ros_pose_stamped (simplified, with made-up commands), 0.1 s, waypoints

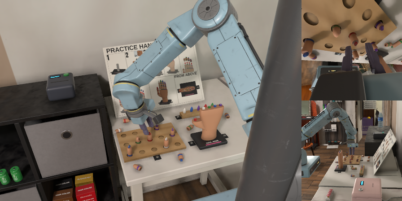R 474 188 61, 0 -29 -96, 71 -68 20, 28. Base. Camera -216 359 608, 83 -23 -51, -28 -96 -3
pose: {position: {x: 0.4736, y: 0.1882, z: 0.0606}, orientation: {x: 0.914, y: 0.378, z: -0.058, w: 0.134}}
gripper: {position: 0.0283}
base: {forward: 0.0000, left: 0.0000, turn_left: 0.000}

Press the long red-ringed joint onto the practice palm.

pose: {position: {x: 0.4749, y: 0.1856, z: 0.0609}, orientation: {x: 0.967, y: 0.255, z: -0.003, w: 0.021}}
base: {forward: 0.0000, left: 0.0005, turn_left: 0.000}
